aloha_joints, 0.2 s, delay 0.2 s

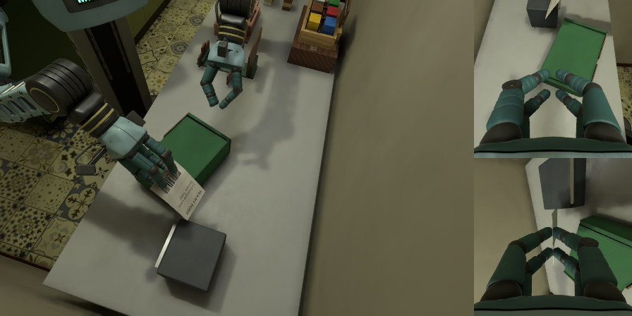R joints 59 27 -36 86 -134 76 9, 677 -141 180, 66 30 -69, -62 -30 -72, 0, tips 19 -7 131, 19 6 131, -19 6 130, -19 -7 131. L joints 88 46 -83 101 -93 54 -87, 575 69 164, 42 -53 -74, -78 -62 0, 8, tips 19 12 131, 19 -12 131, -19 -12 131, -19 12 131. Torso joints 611. Base. Camera 921 -195 653, -35 36 -87, 62 78 7
[1.542, 0.806, -1.446, 1.757, -1.618, 0.938, -1.512, 0.07, 0.019, 0.012, 0.131, 0.019, -0.012, 0.131, -0.019, -0.012, 0.131, -0.019, 0.012, 0.131, 1.030, 0.469, -0.631, 1.508, -2.334, 1.325, 0.158, 0.00, 0.019, -0.007, 0.131, 0.019, 0.006, 0.131, -0.019, 0.006, 0.130, -0.019, -0.007, 0.131, 0.611, 0.000, 0.000, 0.000]

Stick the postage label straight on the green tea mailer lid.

[1.542, 0.806, -1.446, 1.756, -1.619, 0.938, -1.511, 0.07, 0.019, 0.012, 0.131, 0.019, -0.012, 0.131, -0.019, -0.012, 0.131, -0.019, 0.012, 0.131, 0.951, 0.421, -0.720, 1.842, -2.552, 1.519, 0.546, 0.00, 0.019, -0.003, 0.129, 0.019, -0.001, 0.128, -0.019, 0.002, 0.128, -0.019, -0.002, 0.129, 0.611, 0.000, 0.000, 0.000]
